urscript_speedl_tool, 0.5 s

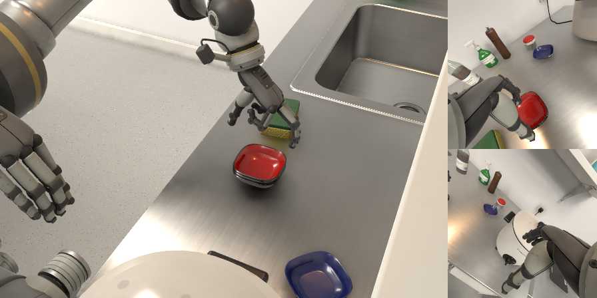R -210 387 376, 0 100 0, 90 0 -44, 81, tips 13 -10 103, 18 89 104, 3 90 105, -11 90 102, -24 88 86. L 45 558 664, -24 96 -11, -85 -16 50, 60, tips 3 2 104, 16 -30 60, 3 -111 90, -11 -111 88, -13 -23 62. Camera 660, 0 67 75, 100 0 0

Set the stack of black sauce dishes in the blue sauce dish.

speedl(in_tool([0.000, 0.000, 0.000, 0.00, 0.00, 0.00]), a=5) # right
rq_move(0) # right
set_thumb([0.000, 0.000, 0.000]) # right
set_index([0.000, 0.000, 0.000]) # right
set_middle([0.000, 0.000, 0.000]) # right
set_ring([0.000, 0.000, 0.000]) # right
set_little([0.000, 0.000, 0.000]) # right
speedl(in_tool([-0.029, -0.018, 0.126, 0.00, 0.00, 0.00]), a=5) # left
rq_move(58) # left
set_thumb([0.000, 0.000, 0.000]) # left
set_index([0.000, -0.006, -0.010]) # left
set_middle([0.000, 0.000, 0.000]) # left
set_ring([0.000, 0.000, 0.000]) # left
set_little([0.000, -0.004, -0.010]) # left
